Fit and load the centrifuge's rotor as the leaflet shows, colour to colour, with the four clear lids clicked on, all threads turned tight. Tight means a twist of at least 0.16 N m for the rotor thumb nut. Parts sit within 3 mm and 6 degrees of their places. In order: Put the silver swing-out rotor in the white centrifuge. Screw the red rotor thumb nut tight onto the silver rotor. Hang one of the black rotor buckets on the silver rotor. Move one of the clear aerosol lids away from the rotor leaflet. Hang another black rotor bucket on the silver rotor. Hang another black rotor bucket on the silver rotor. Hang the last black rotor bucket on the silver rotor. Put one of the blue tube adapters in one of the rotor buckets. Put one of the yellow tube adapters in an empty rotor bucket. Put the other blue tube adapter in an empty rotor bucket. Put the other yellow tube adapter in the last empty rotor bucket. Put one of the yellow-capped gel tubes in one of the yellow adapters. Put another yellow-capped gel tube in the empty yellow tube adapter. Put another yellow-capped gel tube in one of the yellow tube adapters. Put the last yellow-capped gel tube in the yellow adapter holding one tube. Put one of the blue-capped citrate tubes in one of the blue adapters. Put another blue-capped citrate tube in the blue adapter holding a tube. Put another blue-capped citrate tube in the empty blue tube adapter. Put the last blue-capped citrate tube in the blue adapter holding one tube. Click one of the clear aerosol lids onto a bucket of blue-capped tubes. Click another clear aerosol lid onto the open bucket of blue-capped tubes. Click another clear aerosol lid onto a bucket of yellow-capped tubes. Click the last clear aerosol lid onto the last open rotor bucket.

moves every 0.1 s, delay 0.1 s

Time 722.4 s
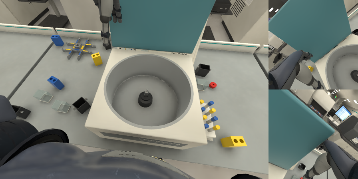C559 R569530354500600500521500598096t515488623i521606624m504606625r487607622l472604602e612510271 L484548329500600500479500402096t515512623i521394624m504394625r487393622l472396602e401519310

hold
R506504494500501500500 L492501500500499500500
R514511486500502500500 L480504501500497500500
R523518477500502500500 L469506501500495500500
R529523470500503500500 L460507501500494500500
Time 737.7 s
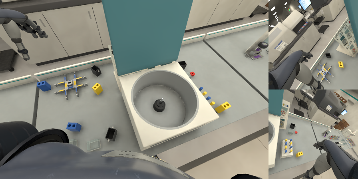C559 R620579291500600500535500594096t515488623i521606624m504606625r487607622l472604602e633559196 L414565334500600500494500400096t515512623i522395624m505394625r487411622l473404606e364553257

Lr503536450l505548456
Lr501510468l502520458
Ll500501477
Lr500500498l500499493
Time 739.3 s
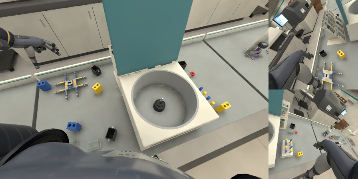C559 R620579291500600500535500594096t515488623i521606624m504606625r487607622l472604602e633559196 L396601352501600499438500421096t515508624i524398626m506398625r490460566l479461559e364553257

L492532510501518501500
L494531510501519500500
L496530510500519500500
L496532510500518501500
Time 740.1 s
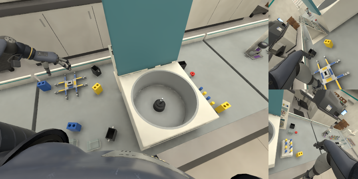C559 R620579291500600500535500594096t515488623i521606624m504606625r487607622l472604602e633559196 L391630360500600499408500461096t515508624i524398626m506398625r490460566l479461559e370552280

L500539502e510514518
L500531500500501501500e507515511
L500520500
L500511500
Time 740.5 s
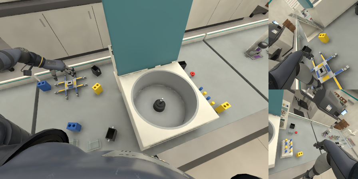C559 R620579291500600500535500594096t515488623i521606624m504606625r487607622l472604602e633559196 L391646361500600499406500467096t515508624i524398626m506398625r490460566l479461559e375557289

L500504500
hold
hold
L500513497
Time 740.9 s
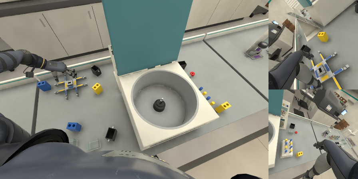C559 R620579291500600500535500594096t515488623i521606624m504606625r487607622l472604602e633559196 L391647361500600500406500467096t515508624i524398626m506398625r490460566l479461559e375558290

L500526495501499499500e503515501
L501528497e504520502
L500524499e505519502
L500519500
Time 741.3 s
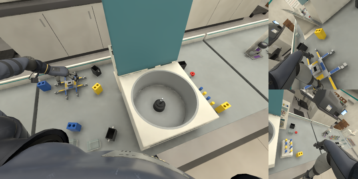C559 R620579291500600500535500594096t515488623i521606624m504606625r487607622l472604602e633559196 L392657360501600500406501466096t515508624i523398626m506398625r490460566l479461559e377564291

L500514499
L501508500
L500504500
hold
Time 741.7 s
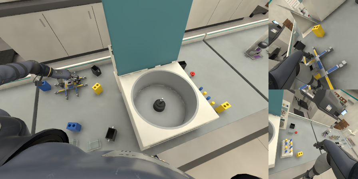C559 R620579291500600500535500594096t515488623i521606624m504606625r487607622l472604602e633559196 L392663360501600501406501466096t515508624i523398626m506398625r490460566l479461559e379569292

hold
hold
L500500500
L500502500e500506499
L500503500e501505500
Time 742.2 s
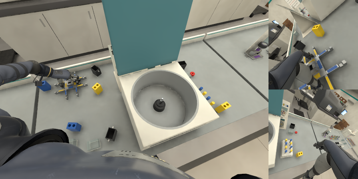C559 R620579291500600500535500594096t515488623i521606624m504606625r487607622l472604602e633559196 L391663360500600501406501466096t515508624i523398626m506398625r490460566l479461559e379569292

L500503500e501505500
L500502501500500501500e500506499
L500503500
L500503500
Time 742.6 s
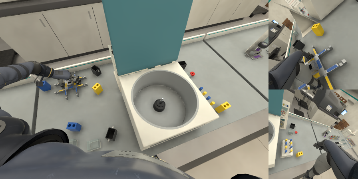C559 R620578291500600500535500594096t515488623i521606624m504606625r487607622l472604602e633559196 L391664360500600500406500466096t515508624i523398626m506398625r490460566l479461559e379571292

L500503500
L500503500
L500504500499500500500e502506500
L500500500500500500500e499501500
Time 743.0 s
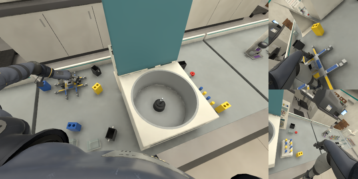C559 R620578291500600500535500594096t515488623i521606624m504606625r487607622l472604602e633559196 L391665360500600501406500466095t515508624i523398626m506398625r490460566l479461559e379572292

Le499496501
hold
hold
hold
hold
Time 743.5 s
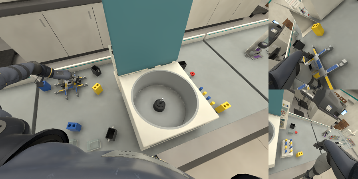C559 R620579291500600500535500594096t515488623i521606624m504606625r487607622l472604602e633559196 L392665360500600501406501466096t515508624i523398626m506398625r490460566l479461559e379572292

L500498500499501501500t500498500i500499500m501502500
L500496500t500490500i500508500m500510500
L500497500499500500500t500488500i500510500m500512500
Lt500489500i500509499m500512500
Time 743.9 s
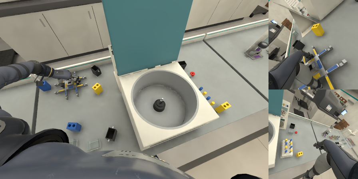C559 R620579291500600500535500594096t515488623i521606624m504606625r487607622l472604602e633559196 L392664360499600500406499467083t515502625i523404626m506404625r490460566l479461559e379571292

Lt500491500i500508499m500510500
Lt500498500i500498500m500501500
Lt501482500i500505501m500507499r500500498l500500499
Lt502465497i499513501m500515498r500500497l500500497
Lt503454491i499521499m500521496r500500497l501500497
